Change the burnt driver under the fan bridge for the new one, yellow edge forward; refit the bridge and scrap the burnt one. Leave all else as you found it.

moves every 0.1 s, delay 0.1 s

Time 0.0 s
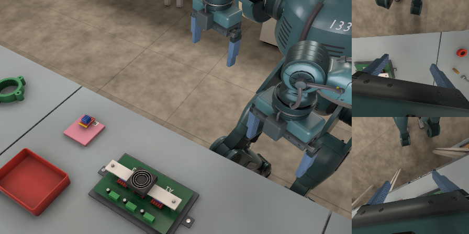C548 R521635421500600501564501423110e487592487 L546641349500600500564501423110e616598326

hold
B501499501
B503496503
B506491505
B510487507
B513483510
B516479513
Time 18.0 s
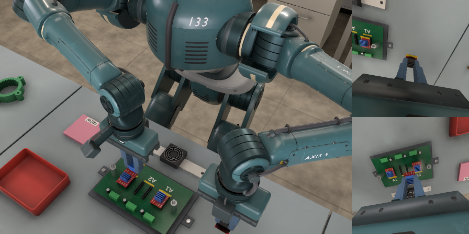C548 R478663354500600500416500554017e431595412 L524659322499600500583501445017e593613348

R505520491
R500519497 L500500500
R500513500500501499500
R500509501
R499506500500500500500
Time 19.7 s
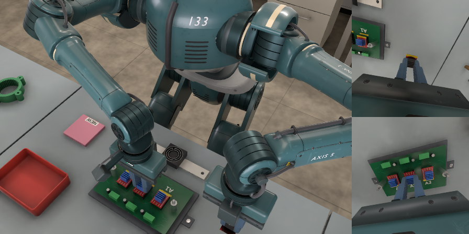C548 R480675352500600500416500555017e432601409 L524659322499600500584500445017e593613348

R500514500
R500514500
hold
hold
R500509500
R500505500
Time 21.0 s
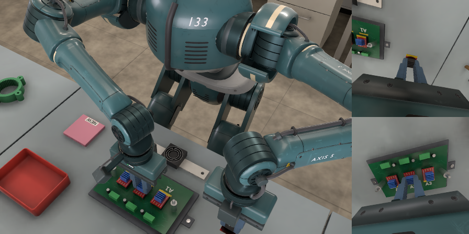C548 R480676352500600500416500555017e432602408 L524659322499600500584500445017e593613348

hold
hold
R500501500
R500500500
R500493500
R501485501
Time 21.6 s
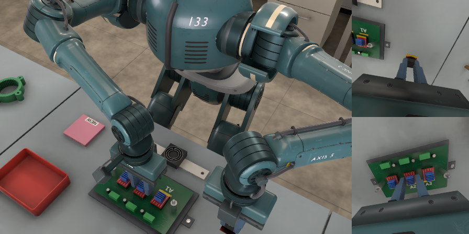C548 R480676352500600500416500555027e432602408 L524660322499600500584500445017e593613348

R503479504
R506479510500500500539
R514487521
R521496532
R526503540
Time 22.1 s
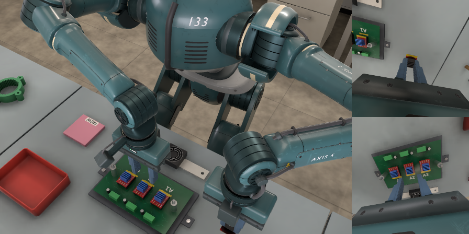C548 R484667359500600500416500555046e431595411 L524660322499600500584500445017e593613348

R527507541
R525510537
R520513530
R512515519500499501500
R505516508
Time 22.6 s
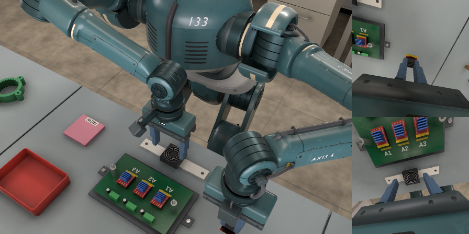C548 R496671376500600500416500555066e433591412 L524660322499600500584500445017e593613348

R502510502501500500500
R500504500
hold
hold
R500508499
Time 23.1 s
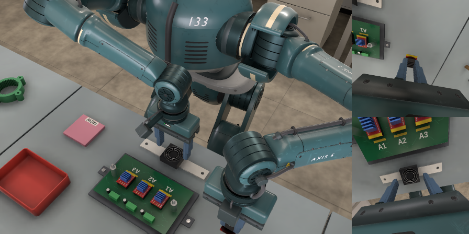C548 R497676379499600500416499554066e435593411 L524660322499600500584500445017e593613348

R500516498
R500518499
R500515499499500500500
R500508500
hold
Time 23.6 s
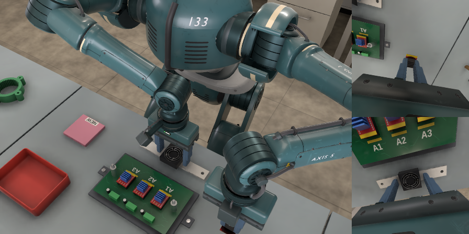C548 R497682378499600500416500555066e435596409 L524660322499600500584500445017e593613348

hold
R500500500500500500460
R500500500500500500460
R500500500500500500460
R500500500500500500460
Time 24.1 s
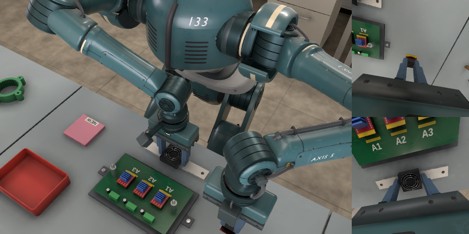C548 R497683378500600500416500554050e435596409 L524660322499600500584500445017e593613348

R500500500500500500460
R500500500500500500490
R500499500500500500490
R500492499500500500490
R499481499
R497466497
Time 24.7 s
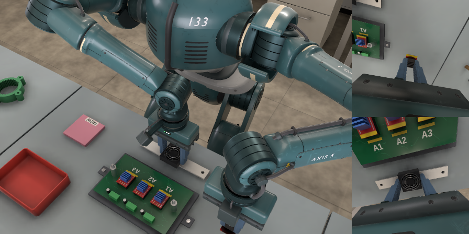C548 R497679378499600500416500554049e435594410 L524660322499600500584500445017e593613348

R495456493
R489459484
R482470474
R476485464
R472496458
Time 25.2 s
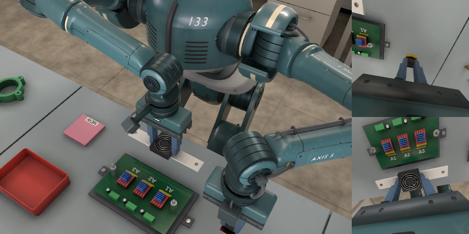C548 R490662367500600500416500554049e432591413 L524660322499600500584500445017e593613348

R473502460500500500500
R478505466
R487510479
R494513491
R498509497
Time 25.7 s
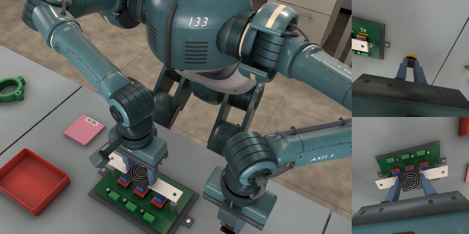C548 R480666352500600500416500554049e432598410 L524660322499600500584500445017e593613348

hold
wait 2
R500501501
R500502500
R500504500500501500500
R500506500
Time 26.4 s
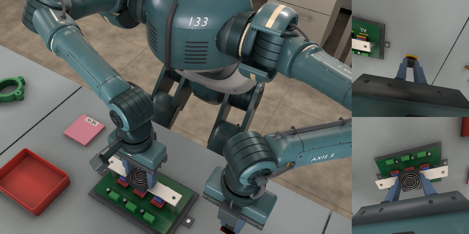C548 R480667352499600500416500554049e432598410 L524660322499600500584500445017e593613348

R500508500
R500509500
R500510500
R500510500
R500513500
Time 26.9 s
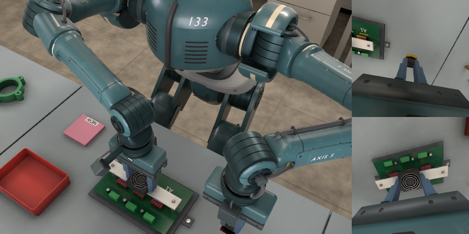C548 R480670352499600499417500555049e432600409 L524659322499600500584500445017e593613348

R500516500
R500516500
R500515500
R500511500
R500506500
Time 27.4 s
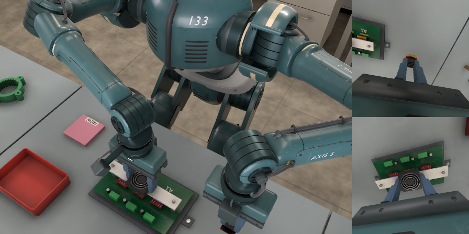C548 R480671352499600499417500555049e432600409 L524660322499600500584500445017e593613348

R500501500
R500497500
hold
hold
R500499500
R500501500501500500513e502498500
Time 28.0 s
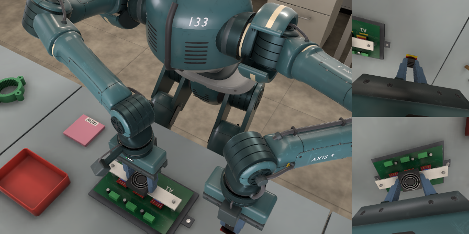C548 R480671352499600499417500555049e432600409 L524659322499600500584500445017e593613348

hold
hold
hold
R500500501
R500493501
R500485501 L499500500
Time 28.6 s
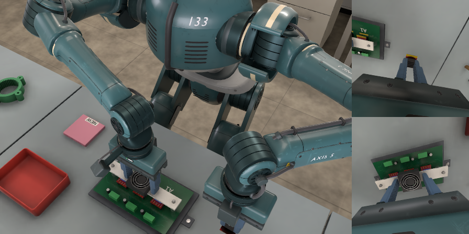C548 R480671352499600500417499555062e432599409 L524660322499600500584500445017e593613348

R498476503 L492500503
R494472507 L482500507
R485479518 L468500512
R477489529 L455500516
R471494536 L449500519500500501500
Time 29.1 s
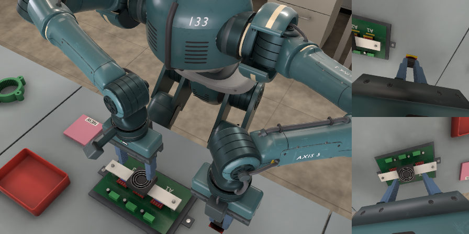C548 R477660356499600500417499555062e429593413 L517660324500600500584500445017e588612346

R468496539 L448500520e457489489
R467497540500500500500 L448500519
R467497540 L447499519500500501500
R468497540e468494540 L447500519500500502500
R468497540e471496541 L448500519
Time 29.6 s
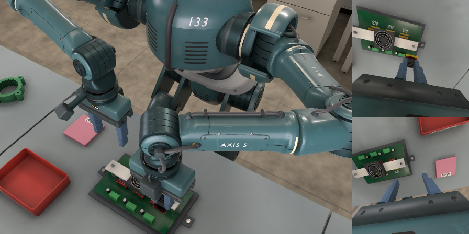C548 R460657376500600499417500555062e409588431 L489659334499600500584501445017e564607340

R467497541e472500544 L448500520
R467497541e473503546 L448500520499501501500
R467496540e476506548 L448500520
R467496540e479509550 L448500519
R467497540e481513552 L448500519500500501500
